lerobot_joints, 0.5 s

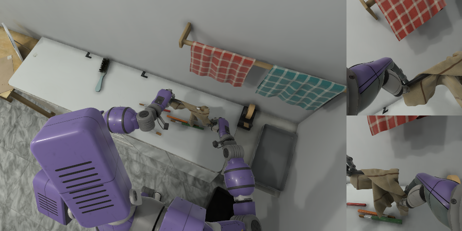R joints 34 45 -32 99 64 -28 31, 516 -132 899, 12 70 -70, 99 -1 16, 0, tips 15 42 125, 23 50 126, 5 48 126, -13 47 121. L joints 68 39 -70 120 0 -76 76, 535 73 993, 44 -5 -90, -90 1 -44, 5, tips 15 -35 125, 21 -54 126, 4 -55 126, -13 -47 122. Torso joints 485. Base. Camera 144 -190 1965, 30 21 -93, 39 -92 -8
{"right_j1.pos": 34.2, "right_j2.pos": 44.6, "right_j3.pos": -32.3, "right_j4.pos": 99.2, "right_j5.pos": 64.1, "right_j6.pos": -27.7, "right_j7.pos": 30.8, "right_grip.pos": 0, "right_thumb_x.pos": 15.0, "right_thumb_y.pos": 41.7, "right_thumb_z.pos": 124.9, "right_index_x.pos": 22.8, "right_index_y.pos": 50.2, "right_index_z.pos": 125.7, "right_middle_x.pos": 5.2, "right_middle_y.pos": 47.7, "right_middle_z.pos": 126.2, "right_ring_x.pos": -12.8, "right_ring_y.pos": 47.1, "right_ring_z.pos": 121.1, "left_j1.pos": 68.2, "left_j2.pos": 38.6, "left_j3.pos": -70.0, "left_j4.pos": 119.6, "left_j5.pos": -0.4, "left_j6.pos": -76.3, "left_j7.pos": 75.9, "left_grip.pos": 5, "left_thumb_x.pos": 15.3, "left_thumb_y.pos": -34.8, "left_thumb_z.pos": 124.8, "left_index_x.pos": 20.9, "left_index_y.pos": -54.4, "left_index_z.pos": 126.1, "left_middle_x.pos": 4.1, "left_middle_y.pos": -54.6, "left_middle_z.pos": 125.6, "left_ring_x.pos": -12.7, "left_ring_y.pos": -47.0, "left_ring_z.pos": 121.9, "t1.pos": 485.3, "forward.pos": 0.0, "left.pos": 0.0, "turn_left.pos": 0.0}

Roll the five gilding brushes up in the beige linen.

{"right_j1.pos": 31.4, "right_j2.pos": 50.3, "right_j3.pos": -30.4, "right_j4.pos": 102.4, "right_j5.pos": 70.1, "right_j6.pos": -23.9, "right_j7.pos": 27.1, "right_grip.pos": 0, "right_thumb_x.pos": 17.5, "right_thumb_y.pos": 64.0, "right_thumb_z.pos": 115.3, "right_index_x.pos": 19.7, "right_index_y.pos": 37.8, "right_index_z.pos": 120.4, "right_middle_x.pos": 4.9, "right_middle_y.pos": 40.5, "right_middle_z.pos": 122.4, "right_ring_x.pos": -12.8, "right_ring_y.pos": 47.4, "right_ring_z.pos": 121.1, "left_j1.pos": 66.1, "left_j2.pos": 41.7, "left_j3.pos": -69.6, "left_j4.pos": 122.1, "left_j5.pos": 1.0, "left_j6.pos": -76.0, "left_j7.pos": 76.1, "left_grip.pos": 0, "left_thumb_x.pos": 17.3, "left_thumb_y.pos": -54.4, "left_thumb_z.pos": 117.9, "left_index_x.pos": 20.0, "left_index_y.pos": -41.7, "left_index_z.pos": 121.1, "left_middle_x.pos": 4.4, "left_middle_y.pos": -48.7, "left_middle_z.pos": 122.8, "left_ring_x.pos": -12.7, "left_ring_y.pos": -47.0, "left_ring_z.pos": 121.9, "t1.pos": 485.3, "forward.pos": 0.0, "left.pos": 0.0, "turn_left.pos": 0.0}
